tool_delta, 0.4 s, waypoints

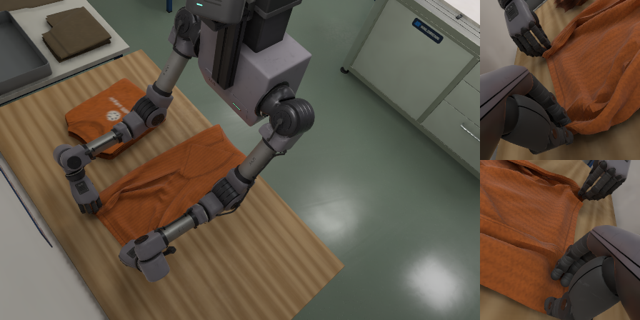R -336 1344 614, 0 100 0, 60 0 -80, 22, tips 15 28 124, 22 65 126, 5 65 125, -12 66 121, -32 66 109. L -148 1325 411, -4 100 3, 75 5 -66, 0, tips 15 -37 126, 21 -53 126, 5 -52 127, -11 -48 122, -28 -48 109. Base. Camera 1362, 14 84 53, 99 -16 0

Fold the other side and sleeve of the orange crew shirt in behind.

R501499502501500500501t500500500i500499500m500501501r500500500l500500500 L498481480502501502500t504466484i499516493m500511494r500500500l500499500 B500500500
